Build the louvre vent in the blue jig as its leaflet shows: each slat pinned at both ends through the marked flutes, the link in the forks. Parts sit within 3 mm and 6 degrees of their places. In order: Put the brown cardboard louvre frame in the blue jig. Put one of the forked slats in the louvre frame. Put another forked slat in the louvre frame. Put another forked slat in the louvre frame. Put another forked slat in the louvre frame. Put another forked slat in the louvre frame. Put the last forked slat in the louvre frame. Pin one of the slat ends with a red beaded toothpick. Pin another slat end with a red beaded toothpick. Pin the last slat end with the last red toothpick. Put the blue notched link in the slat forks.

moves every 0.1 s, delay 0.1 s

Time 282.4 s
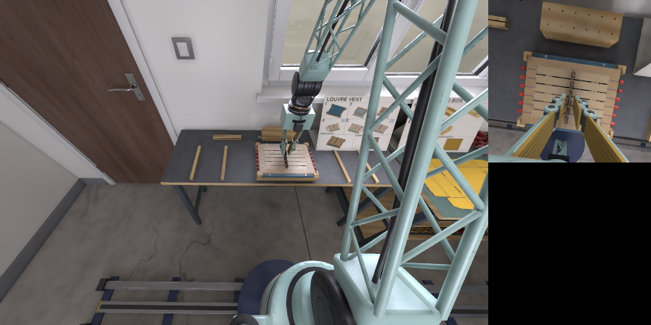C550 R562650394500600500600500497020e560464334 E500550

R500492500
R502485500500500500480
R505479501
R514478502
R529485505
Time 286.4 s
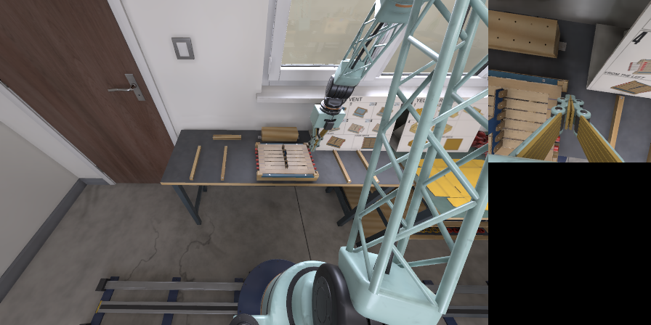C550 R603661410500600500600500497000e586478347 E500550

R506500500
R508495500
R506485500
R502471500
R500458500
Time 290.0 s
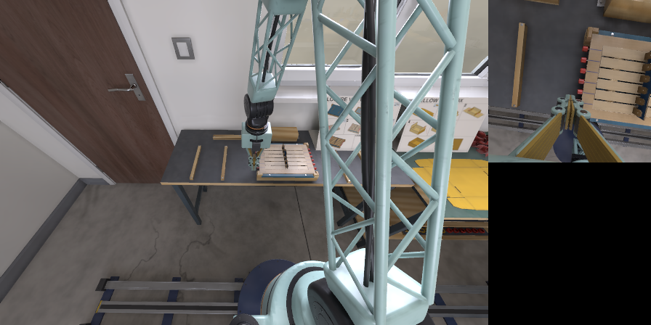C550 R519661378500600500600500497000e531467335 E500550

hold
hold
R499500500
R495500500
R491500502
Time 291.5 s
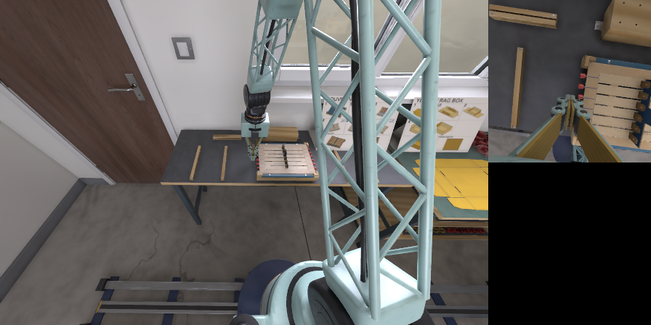C550 R519661395500600499600500497000e532472342 E500550

hold
hold
hold
hold
R496500499
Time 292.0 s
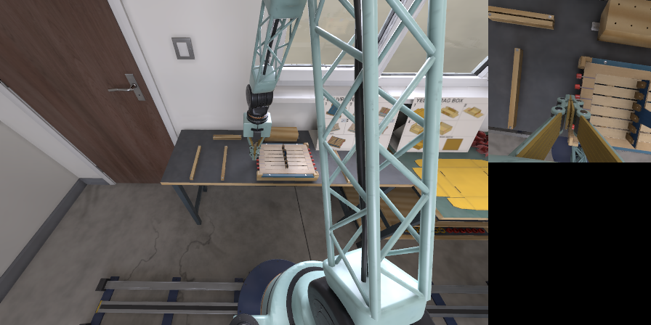C550 R521661395500600500600500497000e533472342 E500550

R492500500
R492500506
R496500513
R499500521
R500500526
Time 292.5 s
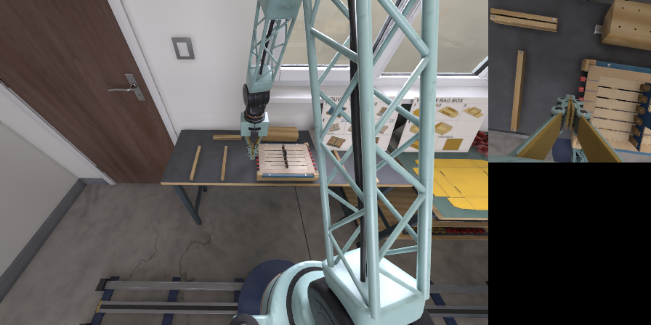C550 R518661398500600500600500497000e532473342 E500550

R500500526
R501500520
R503500511
R505500505
R507500502
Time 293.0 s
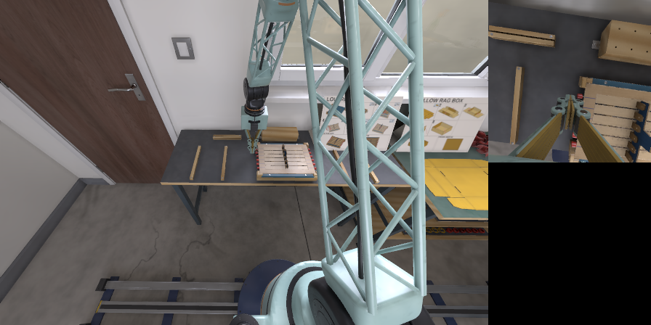C550 R519661408500600499600500497000e533477347 E500550

R506500501
R504500500
hold
hold
R499500500
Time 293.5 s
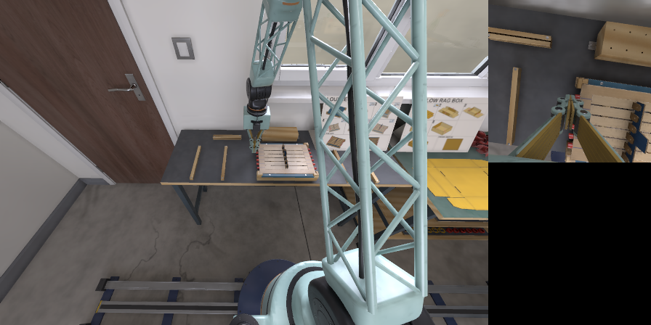C550 R521661409500600500600500497000e534477347 E500550

R495500500
R492499500
R493491500
R496481500
R498467500
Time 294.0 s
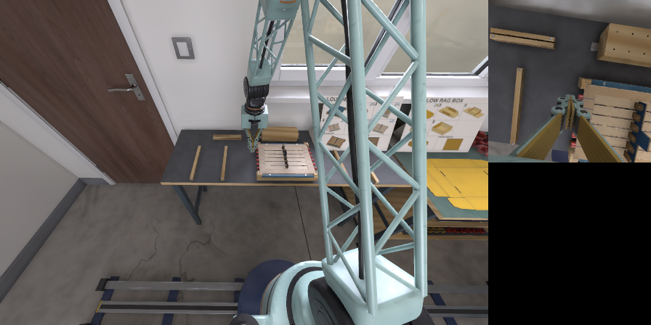C550 R519658409500600500600500497000e533476346 E500550

R501458499500500500530
R509456497
R520463494
R534478490
R546490486
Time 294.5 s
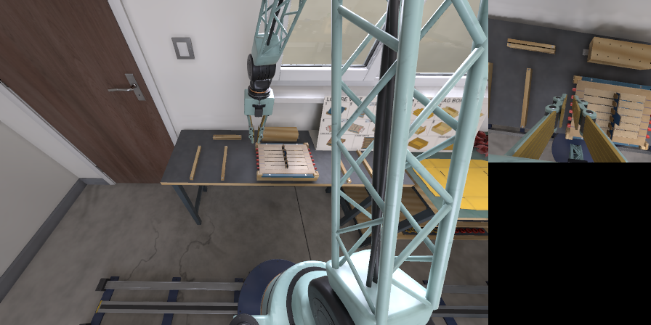C550 R524639407500600501600500497024e537465333 E500550

R553498484
R553500483
R550500484
R546501485
R539500488
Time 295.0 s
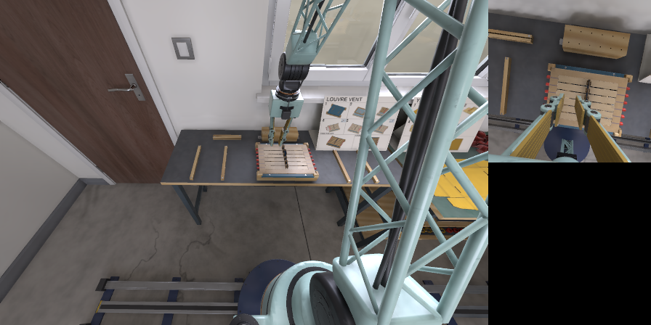C550 R549638398498600501600502497030e552460326 E500550

R530500490
R520500494
R513501496
hold
hold
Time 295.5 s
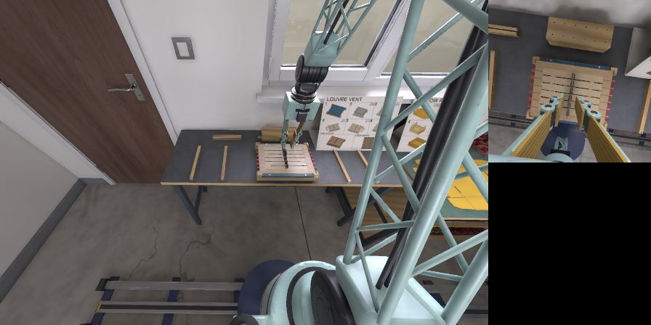C550 R562638394499600501600501497030e560458324 E500550

R500500500
hold
hold
hold
R506500499500500500470
R515500499
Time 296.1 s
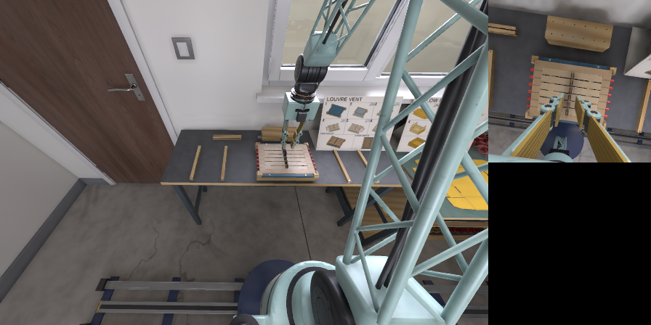C550 R562638394500600500600500497030e559458324 E500550

R530500497
R542500496
R552500495
R556500495
R557501495
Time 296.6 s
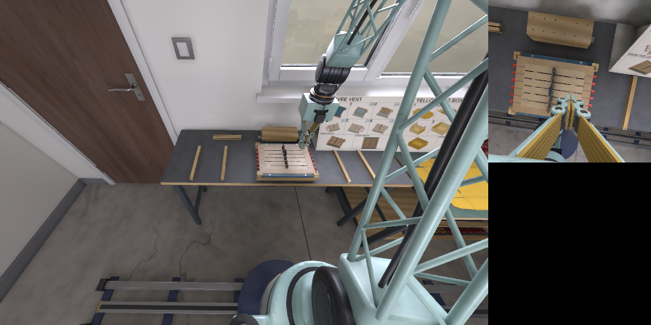C550 R581638392499600500600501498000e569458323 E500550

R554503495
R545511497
R533520498
R519529499
R508533499
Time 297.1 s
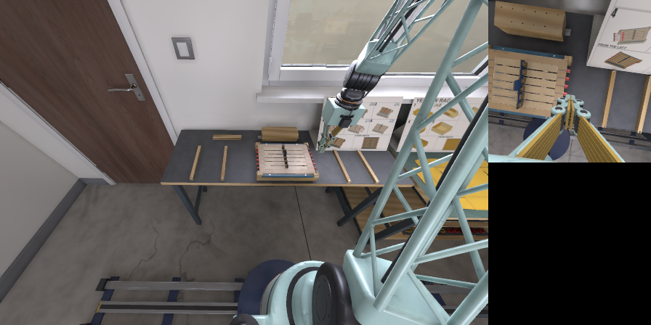C550 R604643390498600500600502497000e584461325 E500550

R502534500
R500533500500500498500
R498526499
R497518500
R496509500
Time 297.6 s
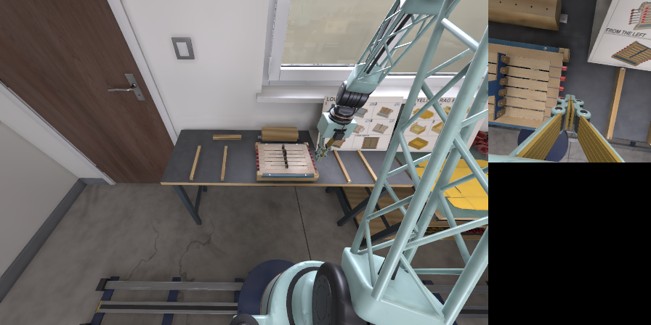C550 R605659389499600499600501497000e588470337 E500550

R495504500
R496500500
hold
hold
hold
R503499500
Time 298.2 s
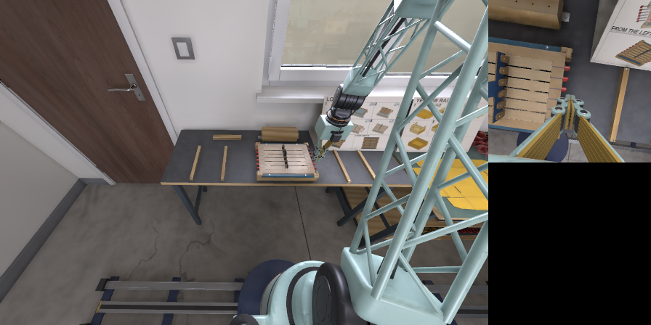C550 R603661389500600500600500497000e587471338 E500550

R506497500
R506489500
R503479500
R500465500
R498458500500500500530
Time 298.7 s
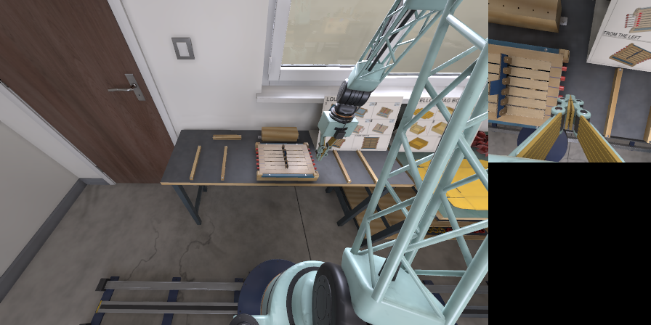C550 R605655389500600500600500497000e587469335 E500550

R490459501
R479467502
R464480503
R454491504
R448498505
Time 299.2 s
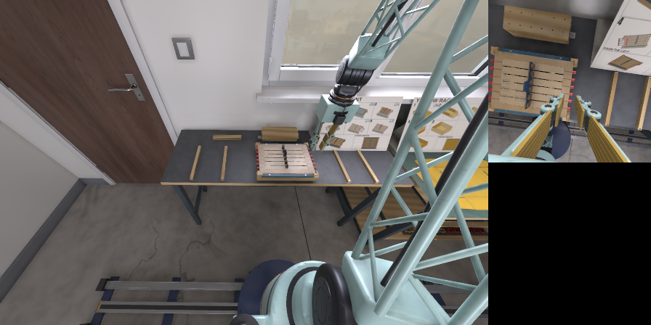C550 R594638391500600501600500497030e578459322 E500550

R447500504
R450501504
R455501504
R463501502
R471501502
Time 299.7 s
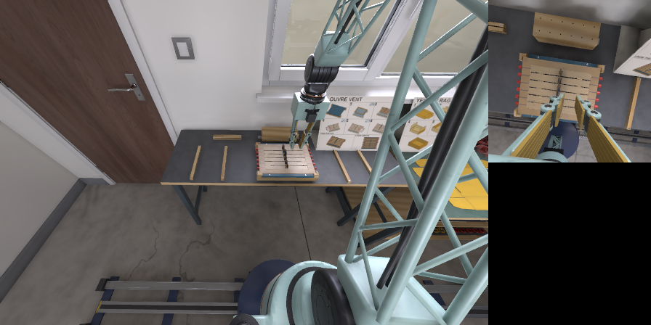C550 R570637393502600500600498497030e564458323 E500550

R480501501
R488501501
R495501500
hold
hold
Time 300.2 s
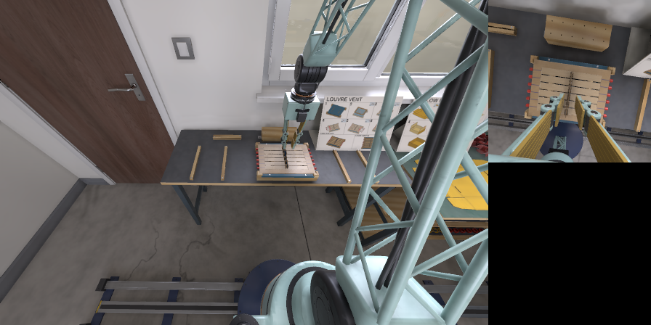C550 R562638394501600500600499497030e559458324 E500550

R500500500
hold
hold
R493500499500500500470
R485500497
R470500493
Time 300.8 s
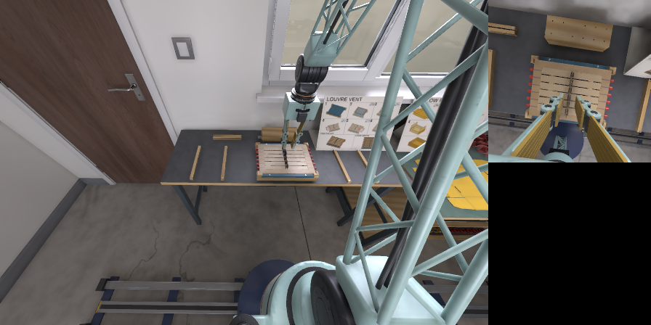C550 R561638394500600500600500497030e559458324 E500550

R458500490
R448500488
R445500488
R444500488
R446502488
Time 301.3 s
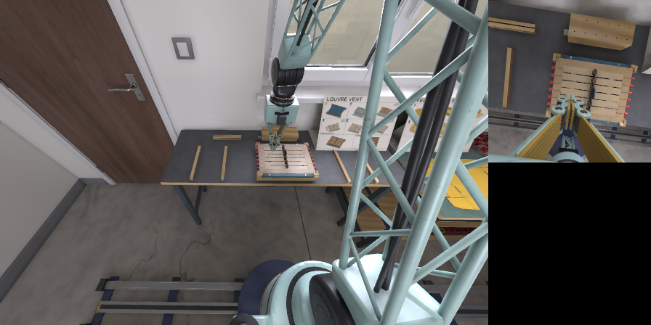C550 R540638389501600500600499497000e547457321 E500550

R455510490
R466520492
R481529496
R491533498
R498534500
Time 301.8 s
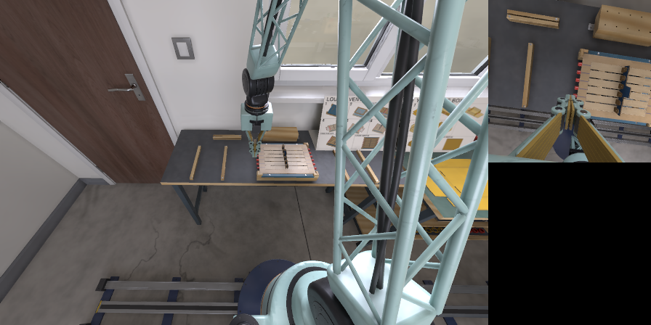C550 R519645385502600500600498497000e534460325 E500550

R500533500
R502527500
R502519499
R504509499
R506503500
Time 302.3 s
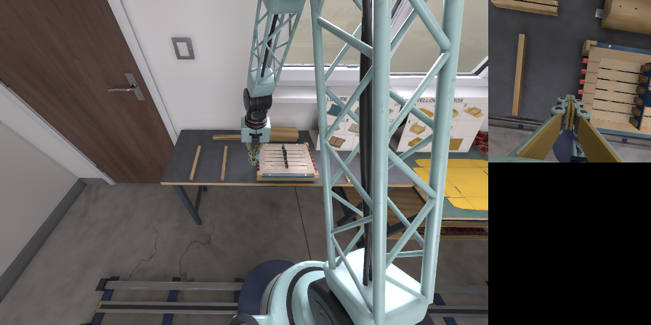C550 R519660385500600499600500497000e531469337 E500550

hold
hold
hold
hold
R497499500
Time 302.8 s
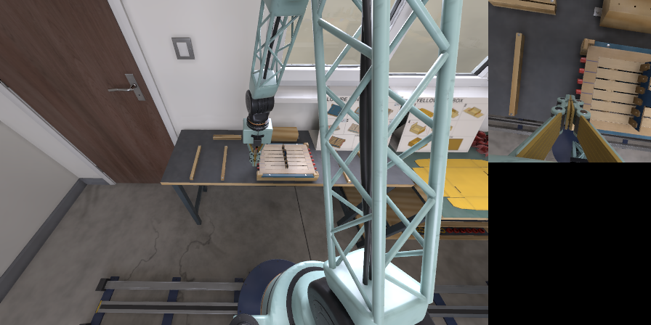C550 R520661385500600500600500497000e532469337 E500550

R493497500
R494489500
R498478500
R500465500
R502457501499500500530
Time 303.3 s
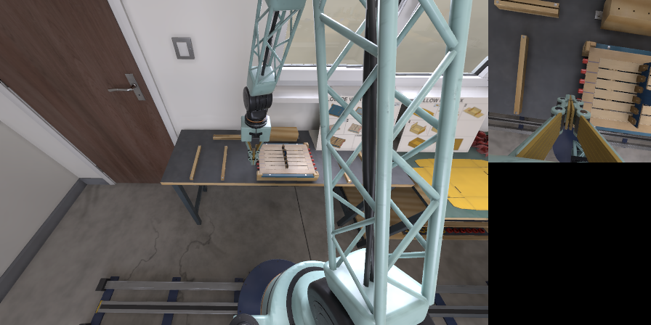C550 R518656385500600500600500497000e532466333 E500550

R511459503
R522467505
R535481508
R546492511
R552499513
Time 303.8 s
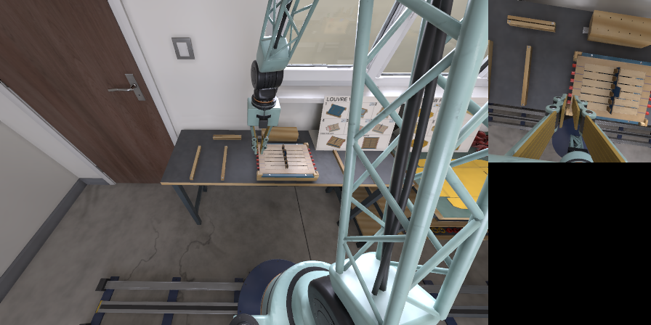C550 R527638387500600500600500497022e540457321 E500550

R553500512
R550500510
R545501510
R536501508
R529501507
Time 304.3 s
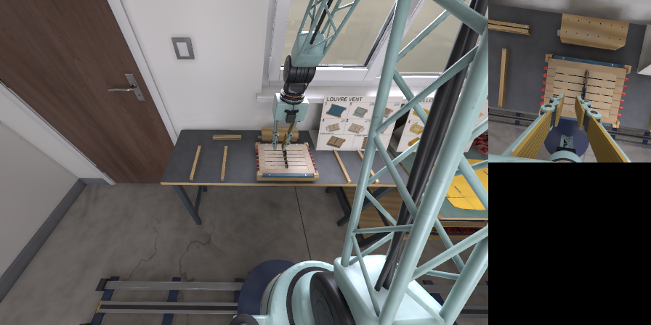C550 R552637392498600499600502497030e555458323 E500550

R520501504
R512501503
R505501501
hold
hold
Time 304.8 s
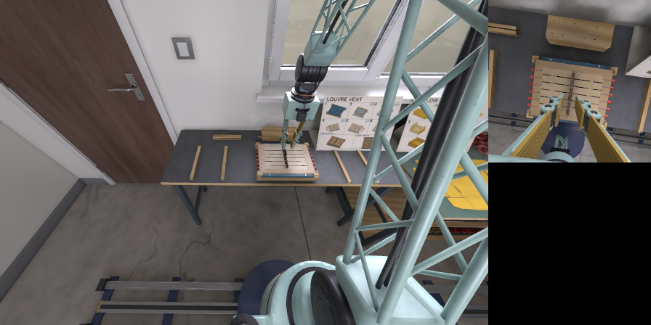C550 R562638394499600499600501497030e560458325 E500550

hold
hold
hold
hold
hold
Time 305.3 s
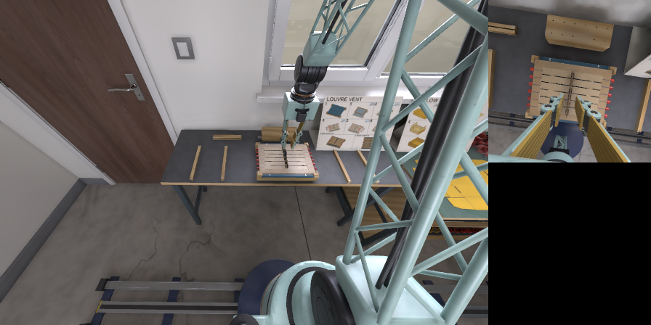C550 R562638394500600499600500497030e559458324 E500550

hold
hold
hold
hold
hold
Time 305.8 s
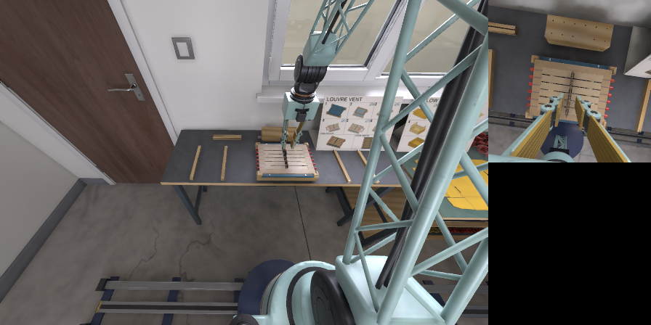C550 R562638394500600499600500497030e559458324 E500550

done
